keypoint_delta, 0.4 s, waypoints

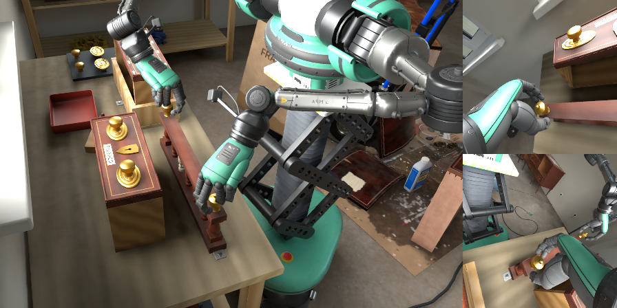R -131 629 915, -1 100 0, 87 1 -50, 38, tips 15 20 125, 24 74 126, 6 73 125, -10 41 62, -22 40 56. L 4 631 594, 1 100 0, 64 0 77, 40, tips 15 -20 124, 23 -74 125, 7 -76 125, -10 -40 62, -22 -40 55. Camera 773, 4 65 76, 100 -6 0

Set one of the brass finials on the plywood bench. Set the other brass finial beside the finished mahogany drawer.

R499500501538500519468499480t500506500i500493500m500495500r500500504l501499504 L501499499512501462485501539t500494500i500505500m500506500r500500504l501501504
